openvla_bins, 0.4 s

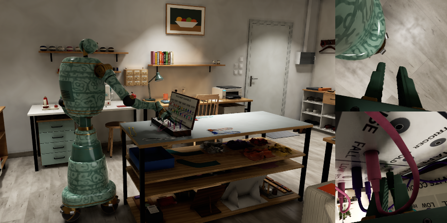R 60 95 2202, 72 67 -18, 39 -18 91, 11. L -857 333 2589, -12 99 5, -79 -13 60, 20. Base. Camera 1404, 1 -98 -20

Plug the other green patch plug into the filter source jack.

128 135 130 128 128 128 0 128 128 128 128 128 128 46 128 128 128
